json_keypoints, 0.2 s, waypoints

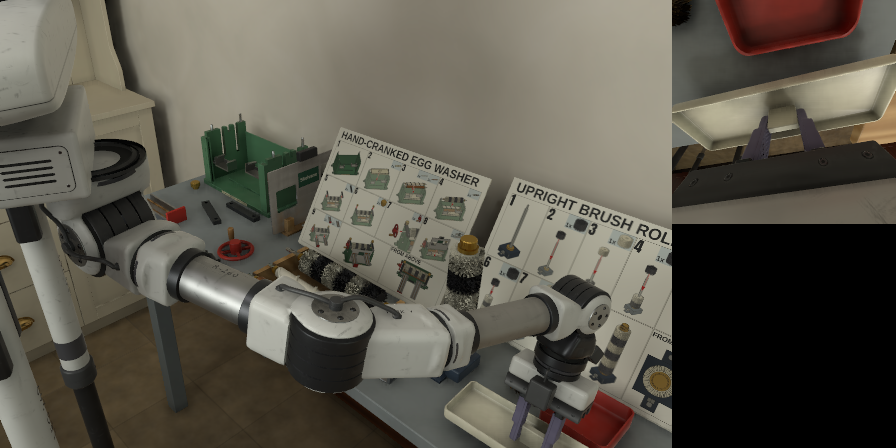R 776 -285 833, -23 -12 -97, 47 -88 0, 36. Base. Camera 322 -749 1529, 27 83 -49, 95 -31 0
{"arm": {"points": [803.5, -270.1, 949.2, 762.8, -260.1, 833.4, 788.9, -309.2, 833.3]}, "base": [0.0, 0.0, 0.000]}

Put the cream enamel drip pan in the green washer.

{"arm": {"points": [792.1, -272.2, 1000.0, 756.0, -268.7, 883.7, 778.2, -303.4, 883.1]}}
